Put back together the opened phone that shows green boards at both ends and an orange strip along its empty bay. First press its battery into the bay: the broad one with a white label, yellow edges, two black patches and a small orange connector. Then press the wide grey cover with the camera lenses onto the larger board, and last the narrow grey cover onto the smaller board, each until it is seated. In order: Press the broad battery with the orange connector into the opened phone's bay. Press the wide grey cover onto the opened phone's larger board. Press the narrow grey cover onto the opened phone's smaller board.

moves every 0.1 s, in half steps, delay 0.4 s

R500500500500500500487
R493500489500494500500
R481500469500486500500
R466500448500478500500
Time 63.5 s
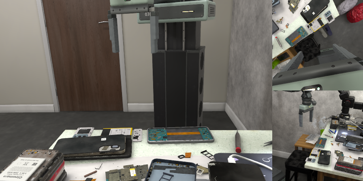C517 R500522416500600500410500543110e506455441

R456500435500472500500
R451500427500468500500
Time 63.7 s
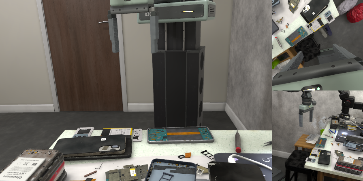C517 R500522416500600500410500543110e506455441

R451500424500466500500
R458500436497472501500
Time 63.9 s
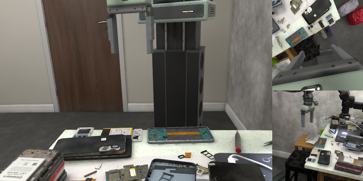C517 R497522412500600500407500537097e504455438

R469500452497478501500
R484500473499488502500
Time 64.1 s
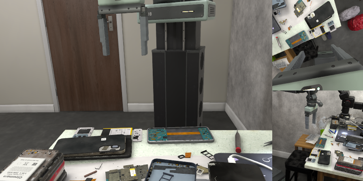C517 R492522404500600501403500526097e500455430

R493500489500496500500
hold
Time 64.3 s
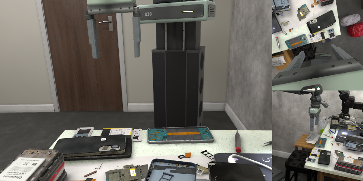C517 R487523396500600501401500514097e495455422

hold
hold
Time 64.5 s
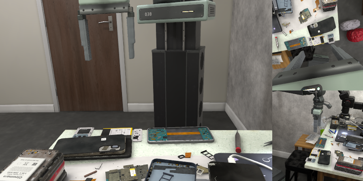C517 R484522392500600500400500507097e492455417

R500504500
R500512500e502512501
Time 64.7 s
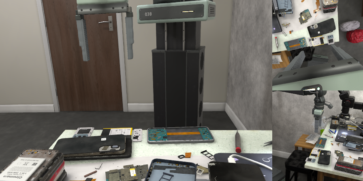C517 R484523391500600500400500506097e491455415

R500524500e502524501
R500538500e502536501
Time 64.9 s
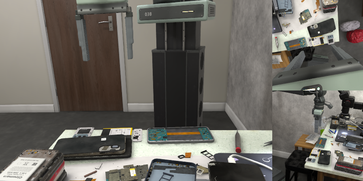C517 R484522391500600500400500506097e491455415

R500550500e502544501
R500558500e502546501
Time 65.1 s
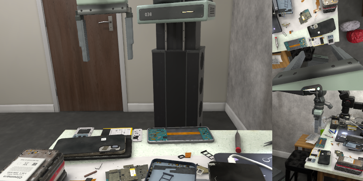C517 R484523391500600500400500506097e491456415

R502558501e502546501
R500558500e502544501
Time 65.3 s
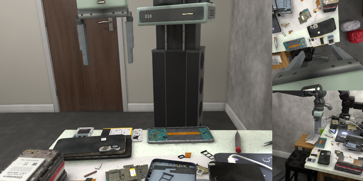C517 R484526391500600500400500506097e491458415

R500556500e502544501
R499558502e502544501
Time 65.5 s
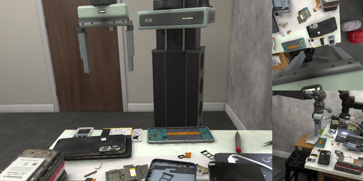C517 R484531391500600500400500506097e491463415

R499556502e502544501
R500556500e502544501
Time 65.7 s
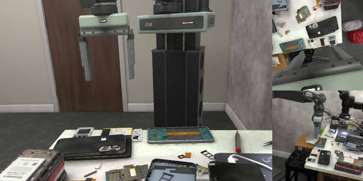C517 R484536391500600500400500506097e491468415

R500558500e502544501
R500558500e502544501
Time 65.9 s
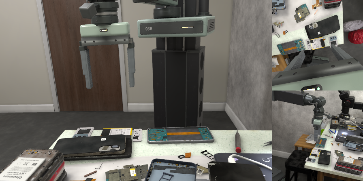C517 R484541391500600500400500506097e491473415

R500558500e502544501
R500558500e502544501
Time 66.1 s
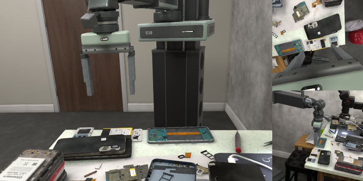C517 R484546391500600500400500506097e491478416

R500554500e502544501
R500544500e502544501
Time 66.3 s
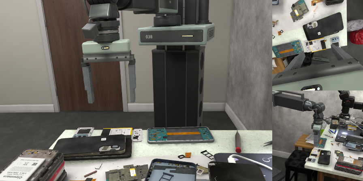C517 R484551391500600500400500506097e491483416

R500528500e502528501
hold
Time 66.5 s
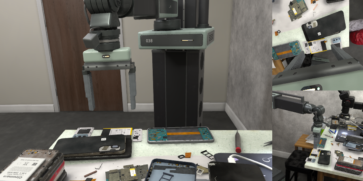C517 R484556391500600500400500506097e491488416

hold
hold
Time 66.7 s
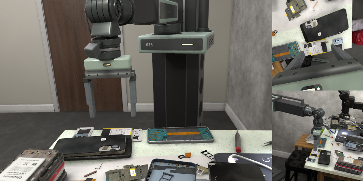C517 R484561391500600500400500506097e491493416

hold
R503500514500498500497
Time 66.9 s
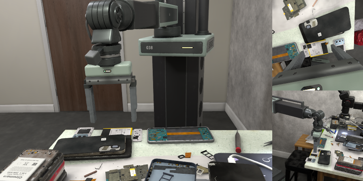C517 R484564391500600500400500506097e491497416

R506500525
R504500519
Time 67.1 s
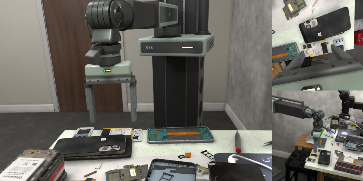C517 R484564391500600500400500506097e491497416

hold
hold
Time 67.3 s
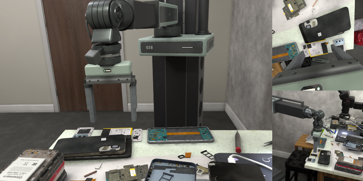C517 R484564391500600500400500506097e491496416

hold
hold
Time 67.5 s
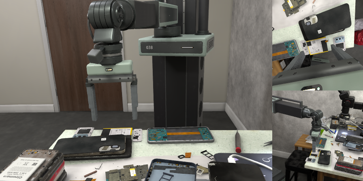C517 R485563394500600500400500506094e491496418

R502506501
R502518501e502518501
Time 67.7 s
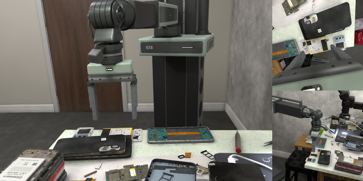C517 R485564395500600500400500506094e492496419

R500534500e502534501
R498544499e500542500
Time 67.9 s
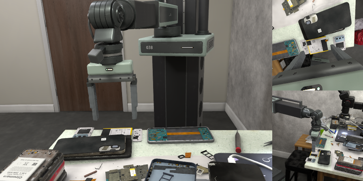C517 R485564395500600500400500506094e492496419

R500544500e502544501
R500534500e501534503
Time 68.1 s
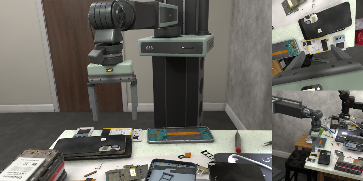C517 R485564395500600500400500506094e492497419

R500516500e502518501
hold
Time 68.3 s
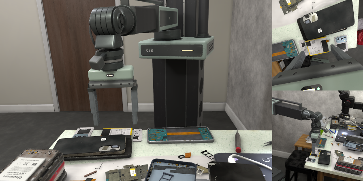C517 R485569395500600500400500506094e492500419

hold
hold
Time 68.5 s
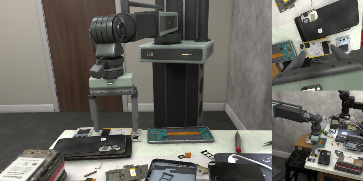C517 R485573395500600500400500506094e492505419

R500500500
hold
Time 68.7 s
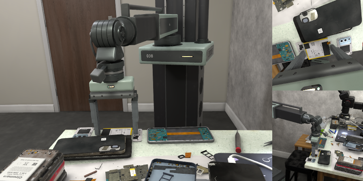C517 R485574395500600500400500506094e492507419

R500502500
hold
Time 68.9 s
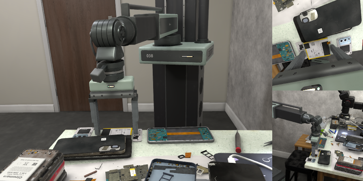C517 R485574395500600500400500506094e492507419

R500502500
hold
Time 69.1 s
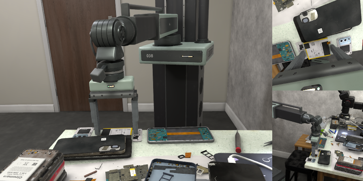C517 R485574395500600500400500506094e492507419

hold
R500500500500500500484
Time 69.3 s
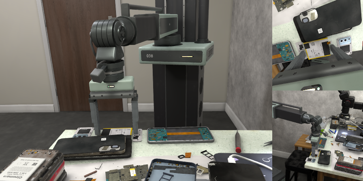C517 R485575395500600500400500506094e492507419

hold
hold
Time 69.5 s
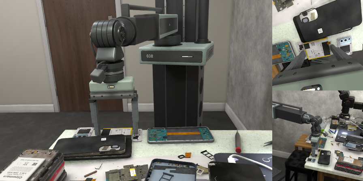C517 R485575395500600500400500506094e492508419

hold
hold
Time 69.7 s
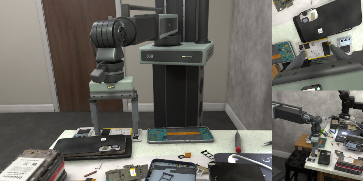C517 R485575395500600500400500506094e492508419

hold
R500500500500500500493
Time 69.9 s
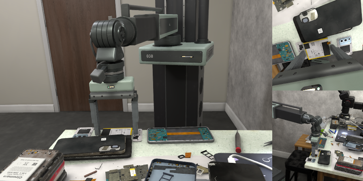C517 R485575395500600500400500506092e492508419

hold
hold
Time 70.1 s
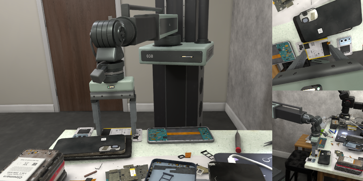C517 R485575395500600500400500506084e492508419

R500496500
R500486500e501486503
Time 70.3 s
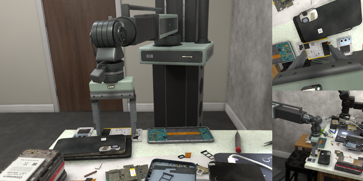C517 R485575395500600500400500506084e492508419

R499472502e501472503
R499464502e501464503
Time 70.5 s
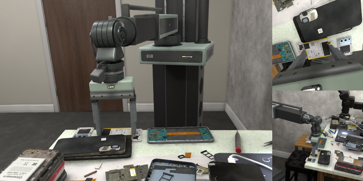C517 R485575395500600500400500506084e492508419

R500468500e502470501
hold
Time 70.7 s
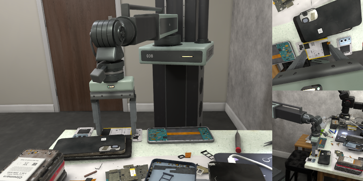C517 R485574395500600500400500506084e492507419

hold
hold
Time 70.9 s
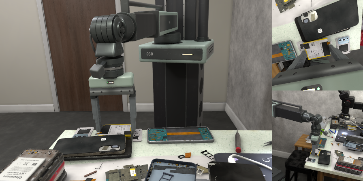C517 R485571395500600500400500506084e492505419

R525500497
R555498492
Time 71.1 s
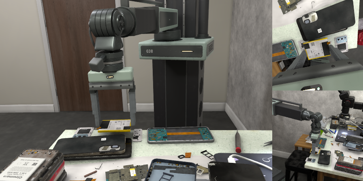C517 R485568395500600500400500506084e492501419

R581498487
R596500487
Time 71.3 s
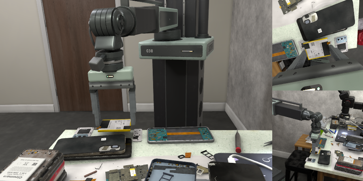C517 R485568395500600500400500506084e492501419

R604500485
R604500485
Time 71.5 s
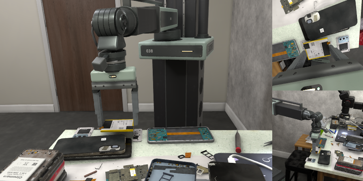C517 R488568394500600500400500506084e493501419

R605500483
R601500486
